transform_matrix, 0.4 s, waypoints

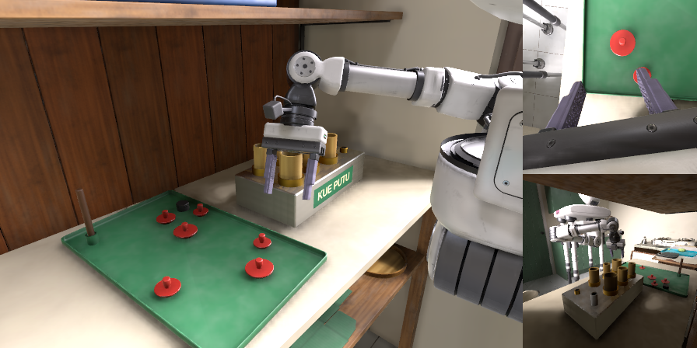R 581 -17 145, -22 37 -90, 87 50 -1, 65. Base. Camera 154 345 420, 75 -53 -40, -59 -81 -3
matrix: -0.449 0.865 -0.223 0.581 0.782 0.501 0.371 -0.017 0.432 -0.007 -0.902 0.145; gripper: 0.065
base: 0.000 0.000 0.000

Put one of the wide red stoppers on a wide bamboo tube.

matrix: -0.136 0.983 -0.119 0.568 0.737 0.181 0.651 0.041 0.662 0.001 -0.750 0.117
